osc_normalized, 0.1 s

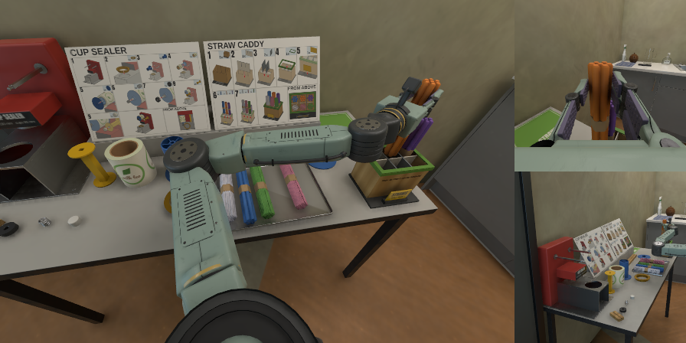R 642 -496 314, 49 -87 6, -87 -49 0, 37. Base. Camera 235 -14 550, 69 -12 -72, -17 -98 0

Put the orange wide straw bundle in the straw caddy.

[0.002, -0.004, -0.073, 0.008, 0.006, 0.007, 0.42, 0.000, 0.000, 0.000]
